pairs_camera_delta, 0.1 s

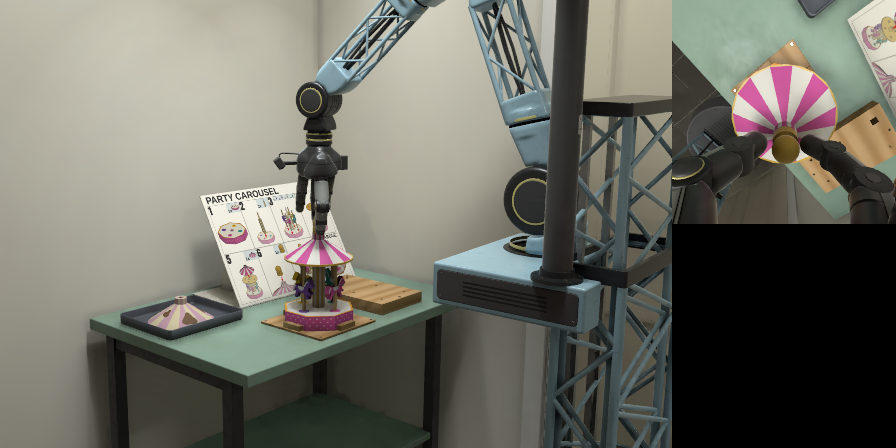R -40 -4 1961, -1 98 20, -15 -20 97, 34, tips 0 -30 176, 30 124 158, 0 27 178, -30 124 157. Camera 618, 1 -98 -19

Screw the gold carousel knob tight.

position x=+0 y=+0 z=+1 rotation rx=+0.1 ry=-21.6 rz=-4.3 grip=+1 thumb thumb_x=+0 thumb_y=+0 thumb_z=+0 index index_x=+0 index_y=+0 index_z=+0 middle middle_x=+0 middle_y=+0 middle_z=+0 ring ring_x=+0 ring_y=+0 ring_z=+0
